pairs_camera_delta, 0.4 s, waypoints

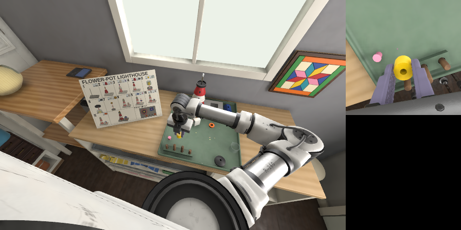R 34 97 679, 1 62 78, 92 29 -25, 25. Base. Camera 696, 0 -63 -78

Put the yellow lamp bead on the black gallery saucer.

position x=+55 y=-155 z=-19 rotation rx=-0.4 ry=-6.8 rz=-8.2 grip=-25
